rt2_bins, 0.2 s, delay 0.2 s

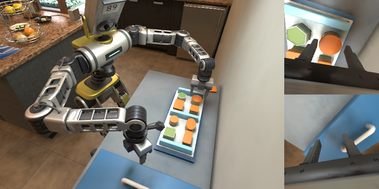R 488 -294 165, 0 0 -100, 95 -31 0, 55. L 517 230 91, 0 0 -100, 95 31 0, 67. Base. Camera 698 -541 767, -44 59 -68, 80 60 0

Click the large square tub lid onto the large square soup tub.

0 128 128 128 128 128 128 128 131 155 129 128 128 186 84 128 128 128
